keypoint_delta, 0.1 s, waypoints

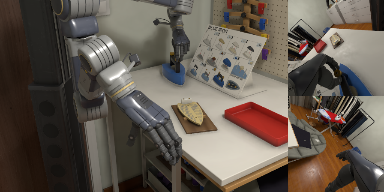R 4 401 618, 0 100 0, 88 0 -48, 96, tips 15 -12 123, 21 106 124, 4 106 125, -13 107 122, -28 104 102. L 147 492 1556, 0 100 0, -18 0 98, 23, tips 15 -27 124, 23 -65 125, 7 -64 126, -10 -40 66, -22 -39 60. Base. Camera 1441, -2 41 91, 100 4 0

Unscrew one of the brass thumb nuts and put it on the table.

R500500500500501497501501499 L499500499502500497503500506t500501500i500505500m500506499r500500499l500500499 B500500500
